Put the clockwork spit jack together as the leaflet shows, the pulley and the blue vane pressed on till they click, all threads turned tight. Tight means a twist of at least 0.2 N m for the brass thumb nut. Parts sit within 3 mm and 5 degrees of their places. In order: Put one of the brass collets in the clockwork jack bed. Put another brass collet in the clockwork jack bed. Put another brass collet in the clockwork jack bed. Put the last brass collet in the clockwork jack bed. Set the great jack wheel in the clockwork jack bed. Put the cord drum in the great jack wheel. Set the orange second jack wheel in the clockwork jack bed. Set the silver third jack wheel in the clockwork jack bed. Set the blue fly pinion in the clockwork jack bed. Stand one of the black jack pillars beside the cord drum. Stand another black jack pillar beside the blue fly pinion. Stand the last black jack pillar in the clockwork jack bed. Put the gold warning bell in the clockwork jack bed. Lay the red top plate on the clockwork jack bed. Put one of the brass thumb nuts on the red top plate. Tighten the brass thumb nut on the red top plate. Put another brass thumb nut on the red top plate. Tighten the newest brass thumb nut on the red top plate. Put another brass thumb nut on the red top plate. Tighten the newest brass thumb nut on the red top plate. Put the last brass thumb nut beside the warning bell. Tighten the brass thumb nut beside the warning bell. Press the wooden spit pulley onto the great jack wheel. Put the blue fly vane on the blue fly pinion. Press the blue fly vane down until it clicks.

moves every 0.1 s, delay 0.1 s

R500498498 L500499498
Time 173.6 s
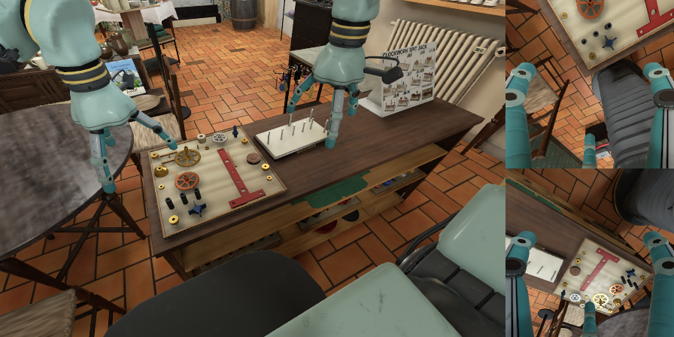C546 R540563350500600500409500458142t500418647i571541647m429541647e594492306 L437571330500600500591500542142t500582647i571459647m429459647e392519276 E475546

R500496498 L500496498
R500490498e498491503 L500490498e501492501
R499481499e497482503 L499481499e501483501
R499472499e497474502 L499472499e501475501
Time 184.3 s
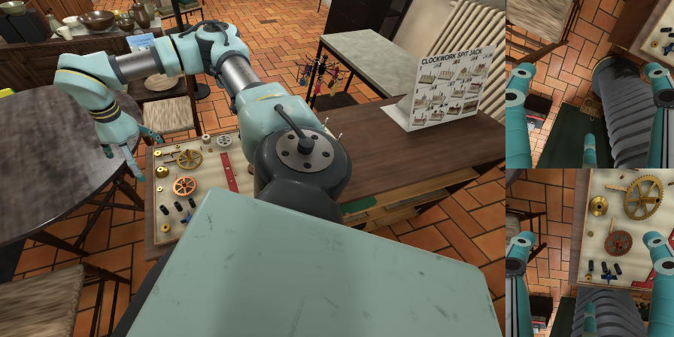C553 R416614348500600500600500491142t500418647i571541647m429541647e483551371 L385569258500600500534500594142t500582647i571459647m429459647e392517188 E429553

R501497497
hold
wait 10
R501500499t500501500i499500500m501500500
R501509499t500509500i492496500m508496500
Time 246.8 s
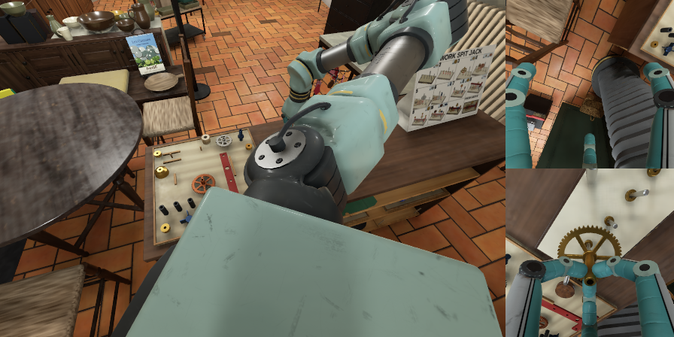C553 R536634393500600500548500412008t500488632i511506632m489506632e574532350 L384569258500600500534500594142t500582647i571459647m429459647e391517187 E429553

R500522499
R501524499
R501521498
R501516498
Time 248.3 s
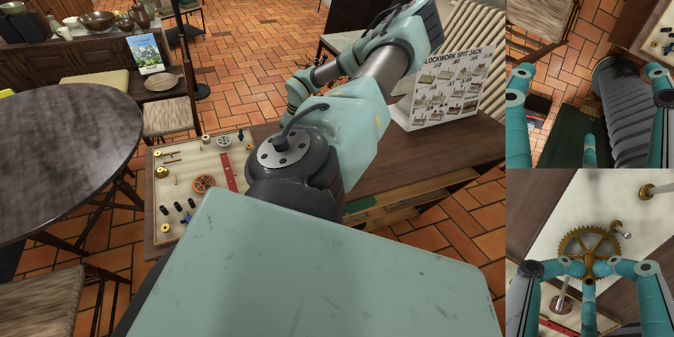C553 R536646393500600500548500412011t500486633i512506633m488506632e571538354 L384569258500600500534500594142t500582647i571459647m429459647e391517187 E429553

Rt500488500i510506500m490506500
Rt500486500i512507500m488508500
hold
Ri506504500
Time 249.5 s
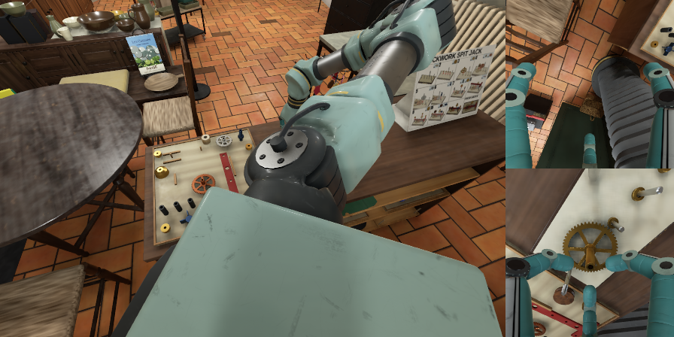C553 R535637393500600500549500413044t500470633i526515633m474515632e572535352 L384569258500600500534500594142t500582647i571459647m429459647e391517187 E429553

R468486504500492500500
R455497506500490500500
R445503508500488500500
R438506509500487500500
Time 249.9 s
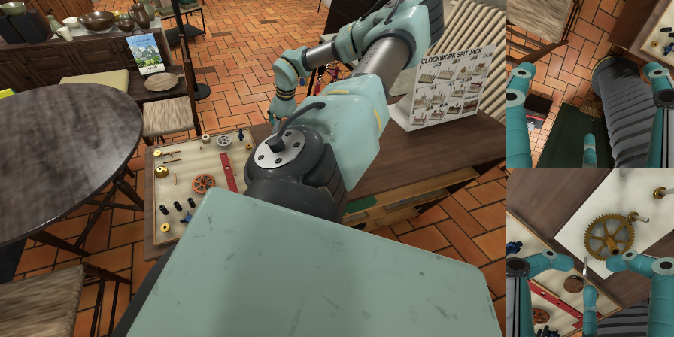C553 R524633395500600500558500419044t500470633i526515633m474515632e569534355 L384569258500600500534500594142t500582647i571459647m429459647e391517188 E429553

R435507510500486501500
R434506509500486501500
R434506509501486500500
R434506509501487500500
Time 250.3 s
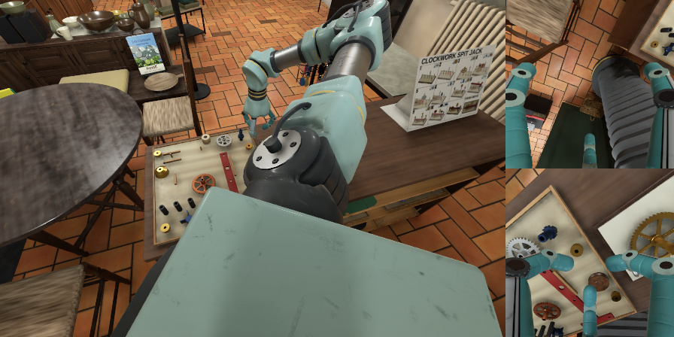C553 R501635399500600499571500429044t500470633i526515633m474515632e555541365 L385569258500600500534500594142t500582647i571459647m429459647e391517187 E429553

R435507510501487500500
R434506510500486501500
R434506509500486501500
R434506509500486500500e440528510
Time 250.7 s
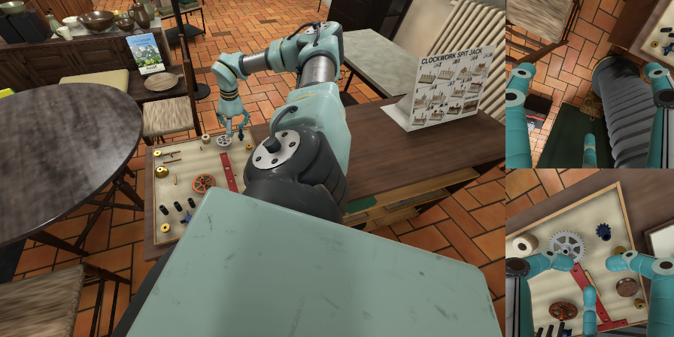C553 R478638403500600499581500442044t500470633i526515633m474515632e539552372 L385569258500600500534500594142t500582647i571459647m429459647e391517187 E429553

R437506509501487500500e437524507
R445506508501488500500e442520503
R456508506501490500500
R471515503501492500500
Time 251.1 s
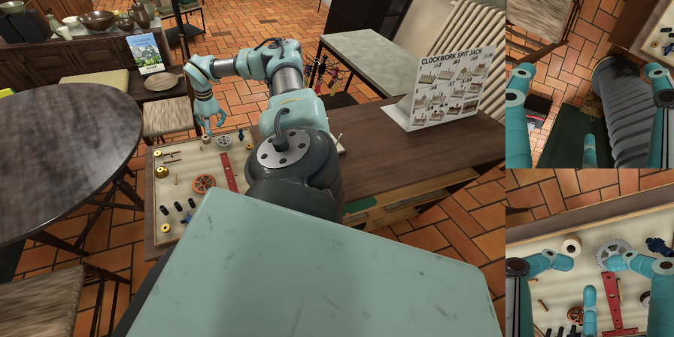C553 R457641407500600499589499455044t500470633i526515633m474515632e519561375 L385569257500600500534500594142t500582647i571459647m429459647e392517187 E429553

R482520501501494501500
R492516500501496501500
hold
hold
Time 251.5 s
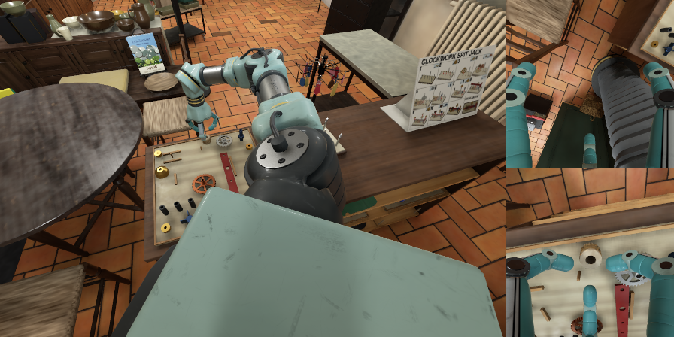C553 R451648408500600500592500462044t500470633i526515633m474515632e510566374 L385569258500600500534500594142t500582647i571459647m429459647e392517187 E429553

hold
hold
R502507499
R503515499
R502521499
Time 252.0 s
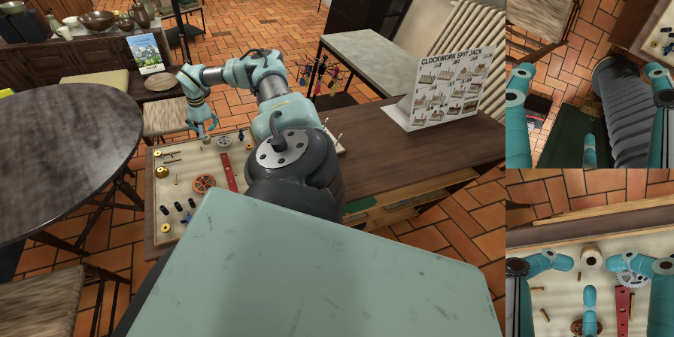C553 R451648408500600500592500462044t500470633i526515633m474515632e509566374 L385569258500600500534500594142t500582647i571459647m429459647e392517187 E429553

R501521499
R501520499
R501517498
R501511498
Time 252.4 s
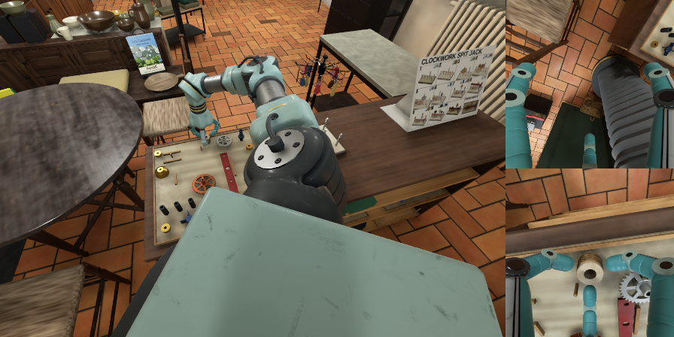C553 R451656408500600500592500462044t500470633i526515633m474515632e507570373 L385569258500600500534500594142t500582647i571459647m429459647e392517187 E429553

hold
hold
hold
Rt500502500i496498500m503498500
Rt500503500i496497500m504498500
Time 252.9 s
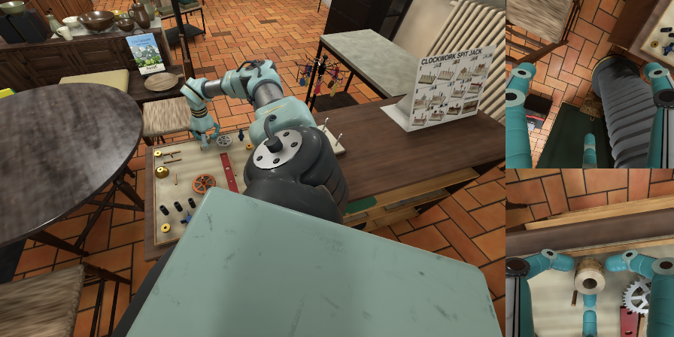C553 R451660408500600500592500462044t500470633i526515633m474515632e506572373 L385569258500600500534500594142t500582647i571459647m429459647e392517187 E429553

Rt500503500i496497500m504498500
Rt500506500i496497500m504498500
Ri495498500m504497500
Rt500504500i495498500m504497500
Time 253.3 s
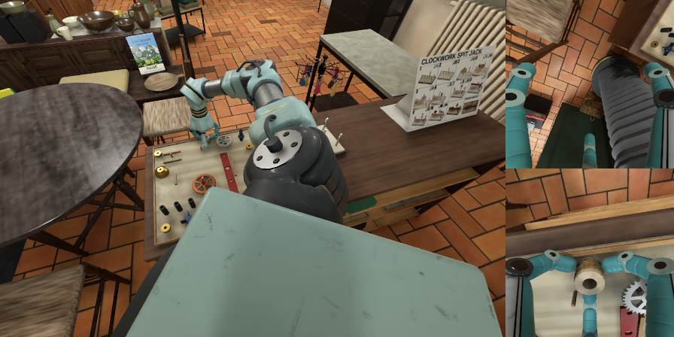C553 R451660408500600500592500462035t500474633i522512633m479513632e506572373 L385569258500600500534500594142t500582647i571459647m429459647e392517187 E429553

Rt500503500i498499500m504497500
Rt500501499i497498498m503499498
Rt500503497i494496496m506497496
Rt500505496i491494494m509495494
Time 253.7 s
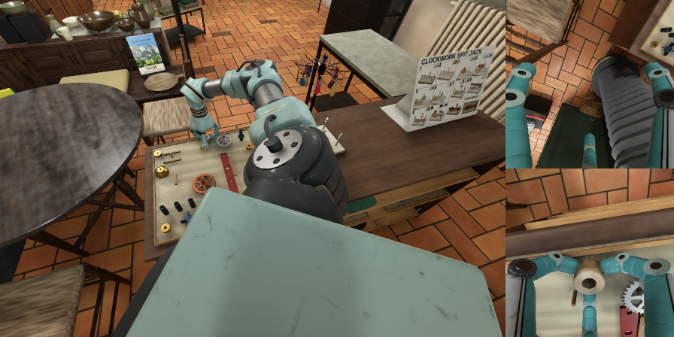C553 R451660408500600500592500462029t500477633i519511633m481511633e506572373 L385569258500600500534500594142t500582647i571459647m429459647e392517187 E429553

R500496499i491495494
R501483499i492496495m508496496
R501468499m507496496
R504456498
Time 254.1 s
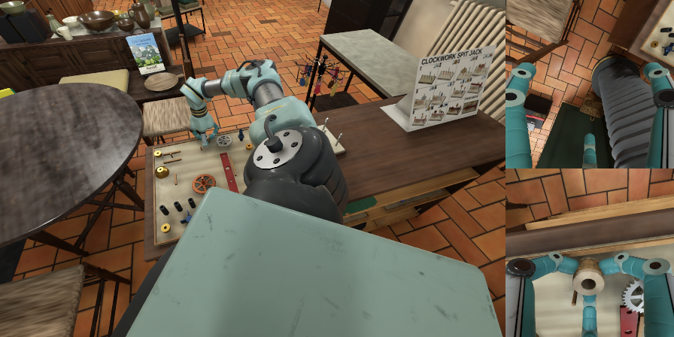C553 R451658408500600500592500462028t500477632i518510632m482510632e507571373 L385569258500600500534500594142t500582647i571459647m429459647e392517187 E429553

R507452497500499500500
R519457496
R530465494
R544477492
